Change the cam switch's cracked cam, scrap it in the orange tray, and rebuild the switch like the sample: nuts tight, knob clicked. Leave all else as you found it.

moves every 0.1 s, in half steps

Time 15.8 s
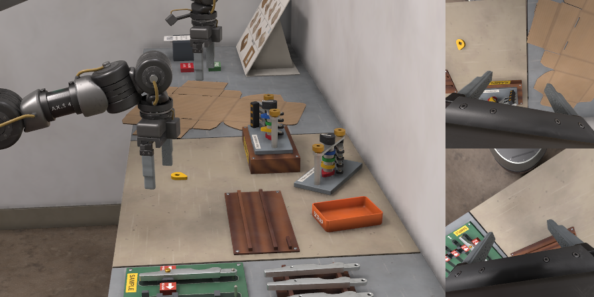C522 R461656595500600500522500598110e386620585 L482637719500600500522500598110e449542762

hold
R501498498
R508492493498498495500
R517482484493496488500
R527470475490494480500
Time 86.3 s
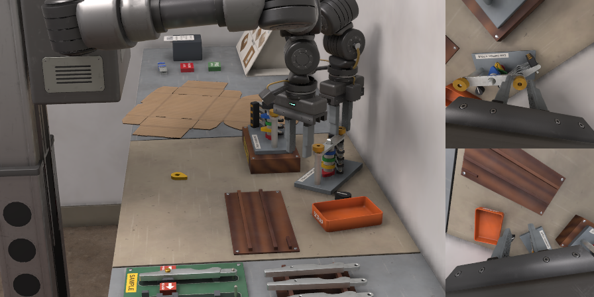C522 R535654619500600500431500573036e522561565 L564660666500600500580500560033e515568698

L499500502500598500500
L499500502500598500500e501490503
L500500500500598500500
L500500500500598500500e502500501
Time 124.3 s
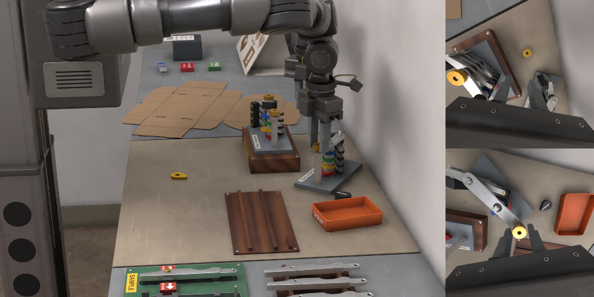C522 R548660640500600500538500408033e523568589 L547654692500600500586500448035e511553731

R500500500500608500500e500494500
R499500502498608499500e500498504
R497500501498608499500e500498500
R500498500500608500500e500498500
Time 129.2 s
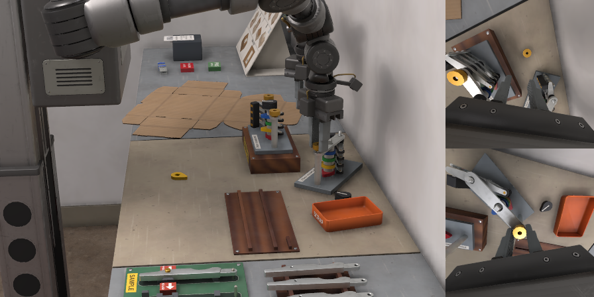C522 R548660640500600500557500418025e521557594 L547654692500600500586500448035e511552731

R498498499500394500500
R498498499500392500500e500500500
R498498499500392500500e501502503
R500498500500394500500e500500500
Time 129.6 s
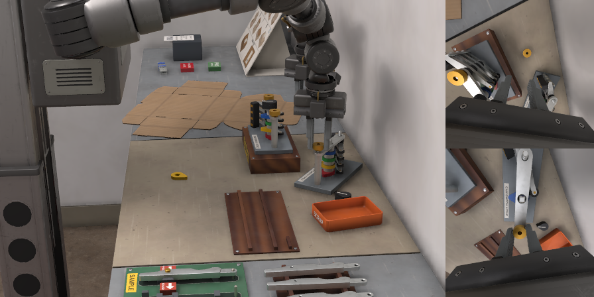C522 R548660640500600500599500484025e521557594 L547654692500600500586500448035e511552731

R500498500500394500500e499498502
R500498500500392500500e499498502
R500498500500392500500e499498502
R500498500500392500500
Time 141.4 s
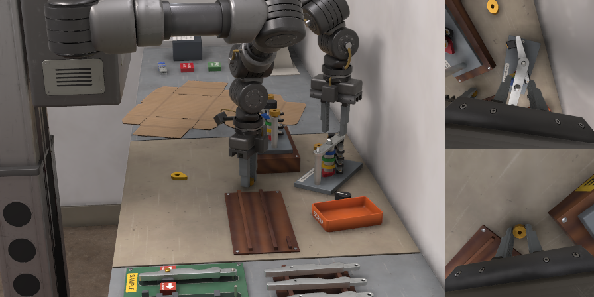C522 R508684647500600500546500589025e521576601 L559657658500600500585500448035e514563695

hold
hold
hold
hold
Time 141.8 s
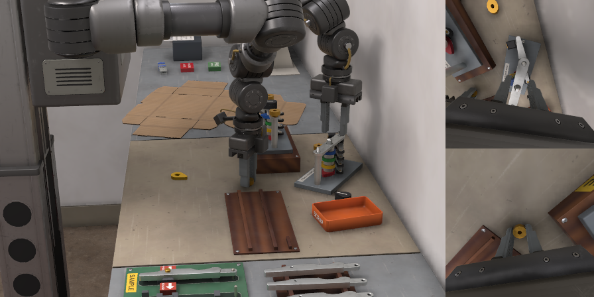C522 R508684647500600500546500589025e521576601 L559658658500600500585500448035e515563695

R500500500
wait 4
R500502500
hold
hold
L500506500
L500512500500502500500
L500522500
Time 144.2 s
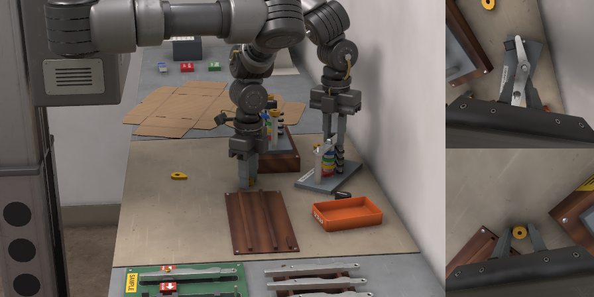C522 R508685647500600500547500588035e521577601 L559664659500600500585500447023e515568694

R500476500 L500490500
R500468500 L500482500500500500490
R501464498500504500500 L500476500
R502472492500516500500 L500472500
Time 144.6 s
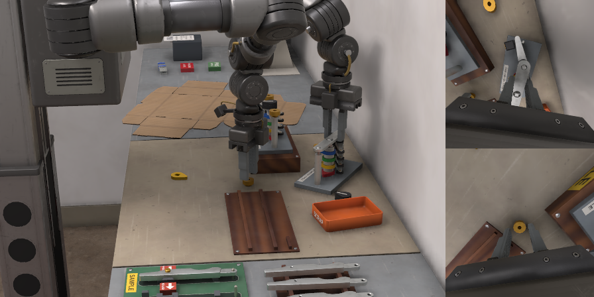C522 R508678647500600500548500588035e521572600 L559661658500600500585500447023e515566695

R507482486500530500500 L499472502
R512486479500548500500 L498474508
R517482473500564500500 L499476517
R522478464500580500500 L498480537
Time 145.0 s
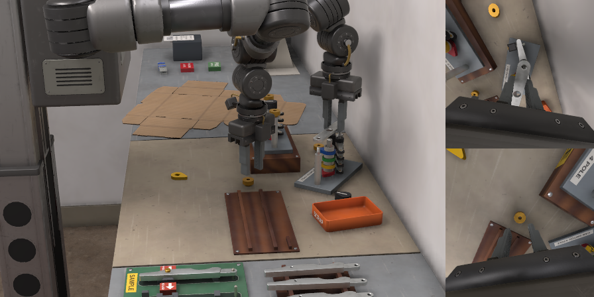C522 R511675643500600500574500567035e523570593 L559656660500600500585500447023e515561697

R524474458500590500500 L497480558
R525472456500596500500 L496476580
R525472456500596500500 L496474593
R525472456499598502500e501486447 L495470604
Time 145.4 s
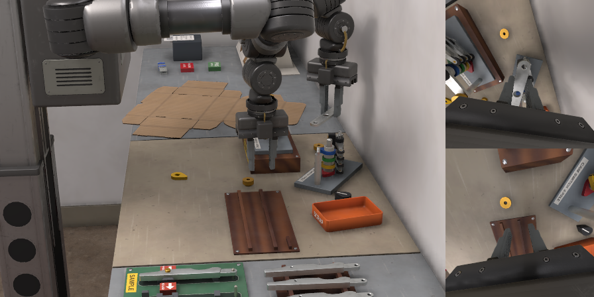C522 R516669633500600501600500505035e524569581 L559651676500600500585500447023e514556712

R525472456499596502500 L493470603
R527472457498598499500 L495470604
R525472456498596499500 L494472597
R526472455500598500500 L496474584e479474559
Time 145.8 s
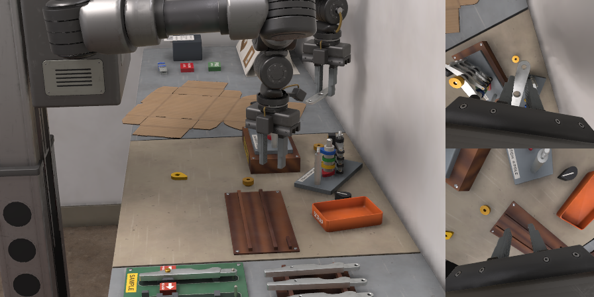C522 R522663624500600500578500438035e523567570 L558645698500600500585500447023e510551730

R525472456500596500500 L497480567
R525474456500594500500e492478456 L498486546
R523476460500588500500e490464469 L499492526
R520478467500574500500e491472472 L499494513
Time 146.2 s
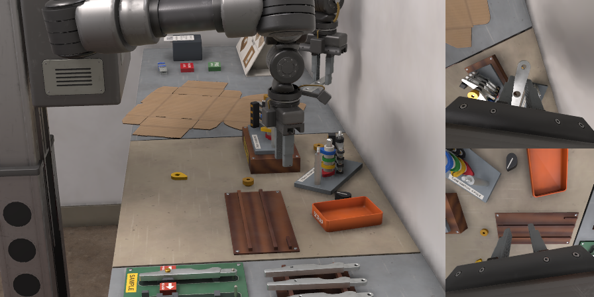C522 R527657615500600500521500402035e521562560 L558642709500600500585500447023e508548737

R515482472500560500500e492488474
R511488481500542500500
R506492487500524500500
R503496495500512500500
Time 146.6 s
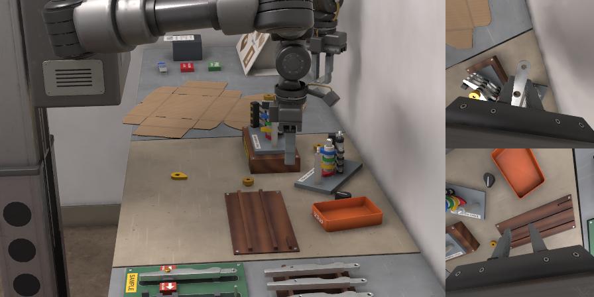C522 R529654610500600501488501401035e520560556 L558641709500600500585500447023e507548738

L500500500
hold
hold
R503500508500498500504
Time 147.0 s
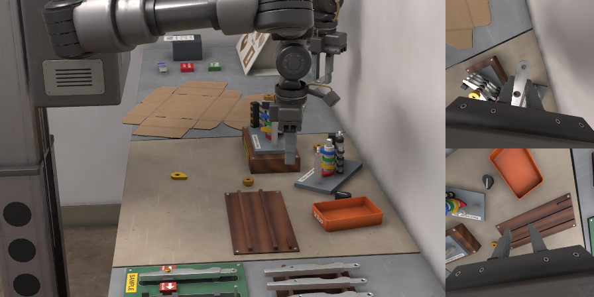C522 R530654610500600501486501401035e520560555 L558642709500600500585500447023e508548738

R508500517
R519500531
R529502547
R538502564
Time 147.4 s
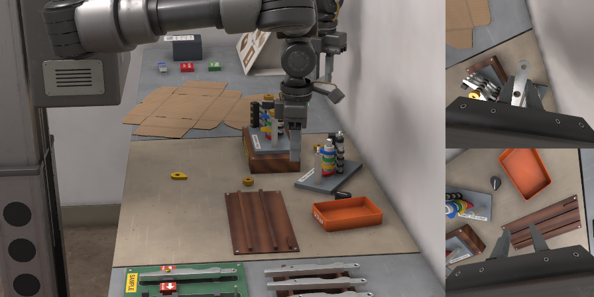C522 R533654617500600501487501401039e521561562 L558642709500600500585500447023e508548738

R546502577
R552502586498498499500
R551502588
R551502588
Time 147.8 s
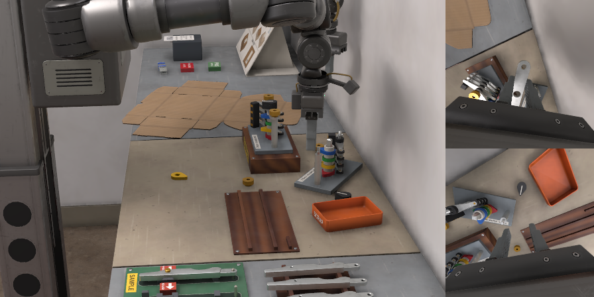C522 R544655634500600499487499401039e523563582 L558642709500600500585500447023e508548738

R550502586
R544502571501498498500
R534502558
R523504540
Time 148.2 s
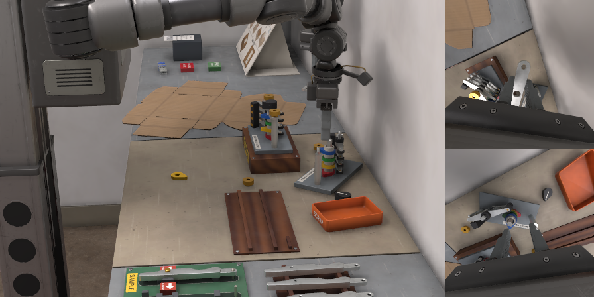C522 R554656650500600500488499401039e520566602 L558642709500600500585500447023e508548738

R515506525
R508508511
R503510504
R501508498
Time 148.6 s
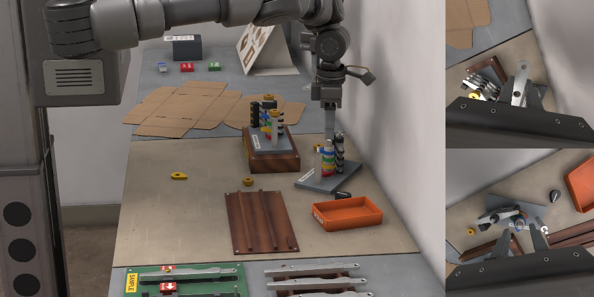C522 R556657653500600500488500401039e519568608 L558642709500600500585500447023e508548738

R501506498
R500502500
hold
hold
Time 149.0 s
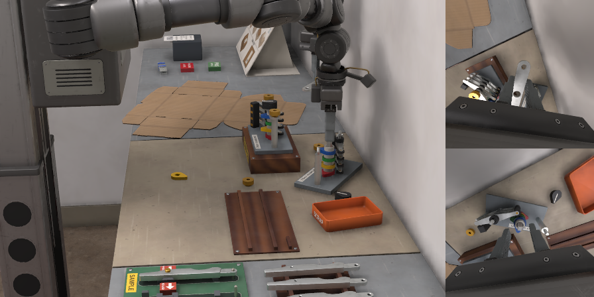C522 R556658653500600500488500401039e519568608 L558642709500600500585500447023e508548738

hold
hold
R498508499
R498518499
R499532497
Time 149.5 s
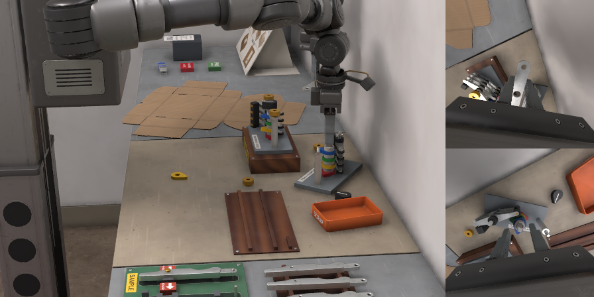C522 R556661653500600500488500401039e519570608 L558642709500600500585500447023e508548738

R501540498
R500536500
R499524502
R500512500
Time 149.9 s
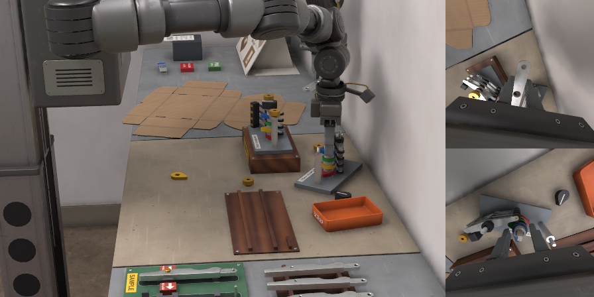C522 R556667653500600500488500401039e519575609 L558642709500600500585500447023e508548738

hold
hold
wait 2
R500498500500500500486
hold
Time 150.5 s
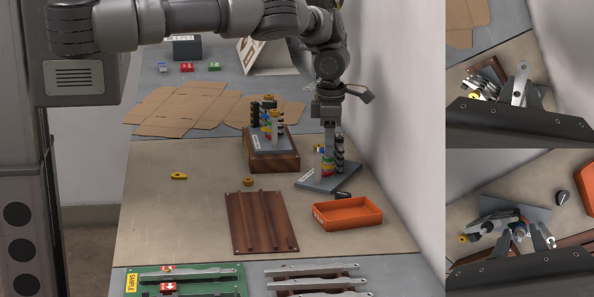C522 R556668653500600500488500401038e519575609 L558642709500600500585500447023e508548738

hold
R498500499
R498498499
R498492499500500500494
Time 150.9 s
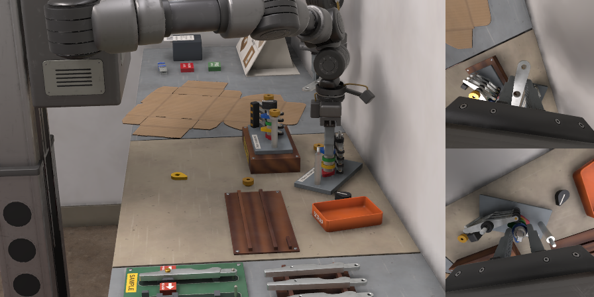C522 R556667653500600500488500401030e519575609 L558642709500600500585500447023e508548738

R500482500
R500464500
R498450499
R498452499e502458492
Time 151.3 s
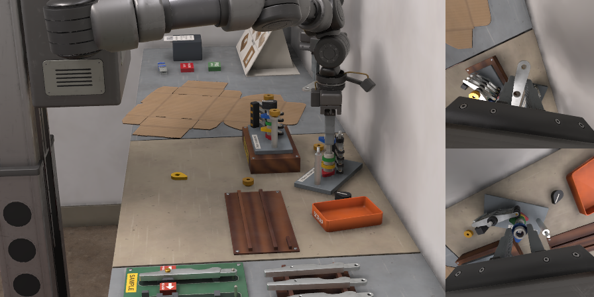C522 R556659653500600500488500401030e519570608 L558642709500600500585500447023e508548738

R496464498
R487478499
R478490496
R464498492
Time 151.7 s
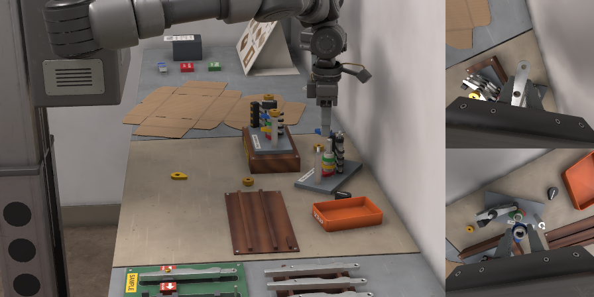C522 R552655652500600500488500401030e519565605 L558642709500600500585500447023e508548738

R450500490
R437502488
R431506487501500503500
R428524488
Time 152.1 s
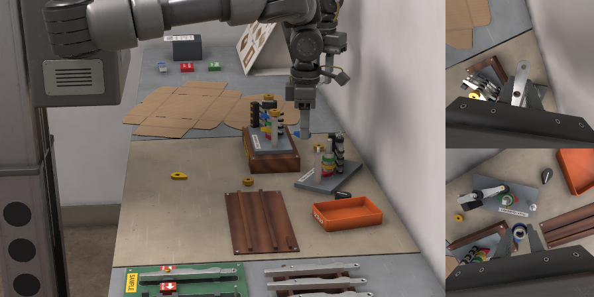C522 R539657650500600500488500401030e521564597 L558642709500600500585500447023e508548738

R433546488
R443562489
R455568492
R468574494
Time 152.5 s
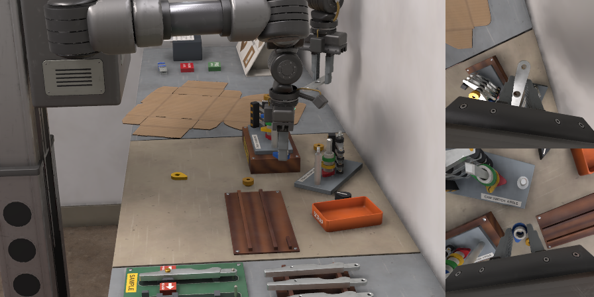C522 R528670648499600500488500401030e523573593 L558642709500600500585500447023e508548738

R479576497
R490568498
R498552499
R500536500
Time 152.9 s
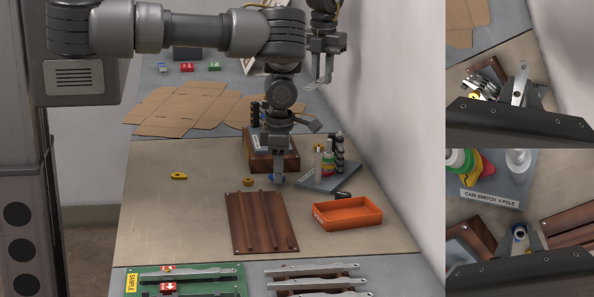C522 R526683648499600500488500401030e522584595 L558642709500600500585500447023e508548738

R498522499
R500508500
hold
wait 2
R500500500
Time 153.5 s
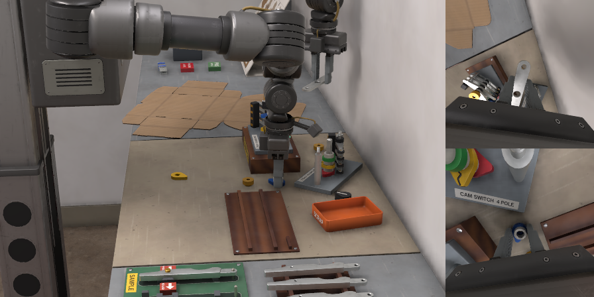C522 R526685648499600500488500401030e522586595 L558642709500600500585500447023e508548738

hold
hold
hold
R500500500500500500510
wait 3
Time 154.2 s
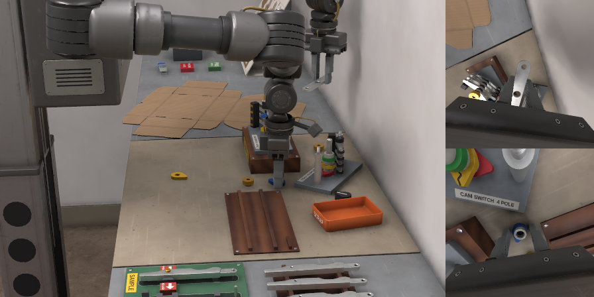C522 R526685648499600500488500401040e522586595 L558642709500600500585500447023e508548738

R500496500
R498486499
R498472499
R500450500
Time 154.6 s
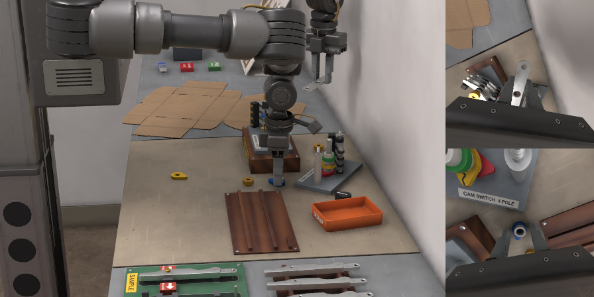C522 R526682648499600500488500401040e522584594 L558642709500600500585500447023e508548738

R502432501500506500500
R505424503500516500500
R513424501500530500500e502432496
R522432501500548500500e500434500
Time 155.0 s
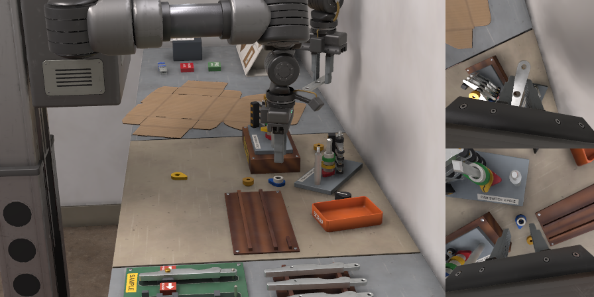C522 R527667648500600501477501403040e523573593 L558642709500600500585500447023e508548738

R527444504500566500500e495444506
R534460507500584500500e496468509
R537470506499594502500e495484515
R542472509499600502500e496480514
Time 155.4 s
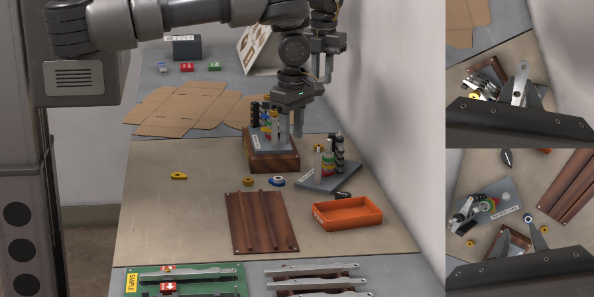C522 R534657649500600500427500431040e522564594 L558641709500600500585500447023e507548738

R540482508500600500500e496494518
R540488508498600499500e496498518
R539496505500600500500e497510521
R541500506500600500500e495504524
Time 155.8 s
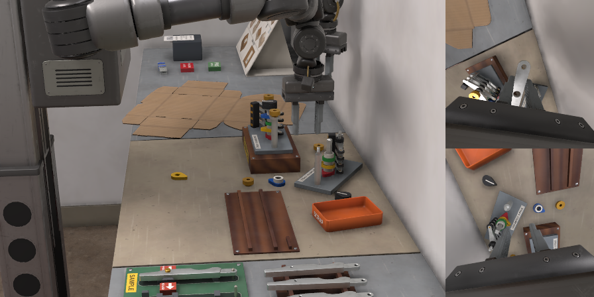C522 R543654651499600500400499499040e521564598 L558642709500600500585500447023e508548738

R541502506500600500500e495508524
R539500507500596500500e494512526
R534500507500590500500e494512526
R531500506498578499500e495512524
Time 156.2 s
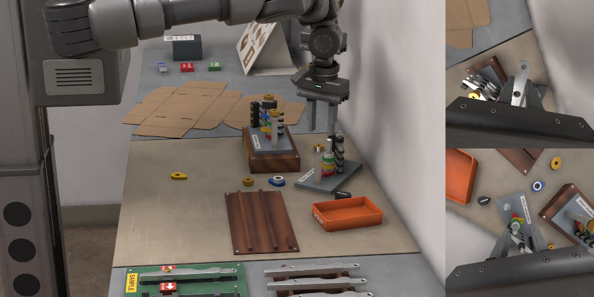C522 R552655652499600500424499565040e520566604 L558642709500600500585500447023e508548738

R524502505499560497500e495514520
R516506503501540498500
R510510502500522500500
R504512500500510500500
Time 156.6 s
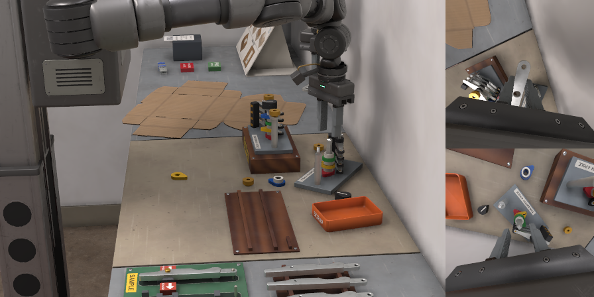C522 R556656653500600500449500586040e519569607 L558642709500600500585500447023e508548738

R500512500
hold
R498504499
hold
